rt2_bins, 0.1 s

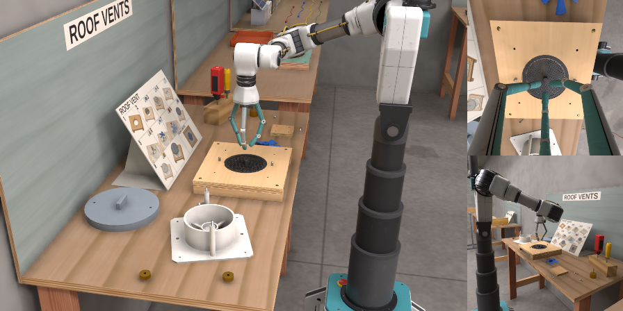R 449 18 116, 0 0 -100, -89 45 0, 21, tips 0 -17 199, 15 8 199, -15 9 200. Base. Camera 133 1593 850, 20 -88 -43, -98 -22 0

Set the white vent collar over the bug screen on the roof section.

0 128 127 128 128 128 128 224 128 128 128 128 128 128 128 128 128 127 133 128
